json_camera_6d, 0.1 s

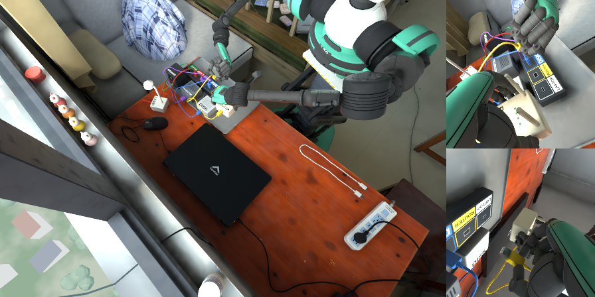R -41 -298 954, -59 79 12, 77 61 -18, 4, tips 18 33 107, 18 58 109, 7 45 62, -10 43 56, -22 42 50. L 21 -188 921, 15 29 94, 72 62 -31, 63, tips 15 -8 124, 21 -86 125, 4 -86 125, -12 -85 122, -27 -85 110. Base. Camera 878, -3 -41 -91
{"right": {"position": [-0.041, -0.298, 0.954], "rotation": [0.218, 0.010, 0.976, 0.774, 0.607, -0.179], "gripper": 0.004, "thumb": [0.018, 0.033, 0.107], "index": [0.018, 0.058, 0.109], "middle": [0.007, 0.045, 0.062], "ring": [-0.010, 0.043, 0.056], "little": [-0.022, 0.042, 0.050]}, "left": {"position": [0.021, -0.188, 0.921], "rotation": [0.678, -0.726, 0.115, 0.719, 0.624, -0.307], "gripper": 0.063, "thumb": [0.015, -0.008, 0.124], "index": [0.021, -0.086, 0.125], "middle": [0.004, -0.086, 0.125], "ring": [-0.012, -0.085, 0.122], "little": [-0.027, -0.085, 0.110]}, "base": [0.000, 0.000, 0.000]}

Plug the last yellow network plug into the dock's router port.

{"right": {"position": [-0.039, -0.297, 0.957], "rotation": [0.217, 0.009, 0.976, 0.774, 0.607, -0.178], "gripper": 0.000, "thumb": [0.019, 0.047, 0.100], "index": [0.022, 0.041, 0.097], "middle": [0.007, 0.045, 0.062], "ring": [-0.011, 0.043, 0.056], "little": [-0.022, 0.042, 0.050]}, "left": {"position": [0.021, -0.186, 0.925], "rotation": [0.678, -0.725, 0.117, 0.719, 0.624, -0.306], "gripper": 0.048, "thumb": [0.019, -0.068, 0.101], "index": [0.020, -0.050, 0.117], "middle": [0.005, -0.068, 0.122], "ring": [-0.011, -0.076, 0.121], "little": [-0.026, -0.081, 0.111]}, "base": [0.000, 0.000, 0.000]}
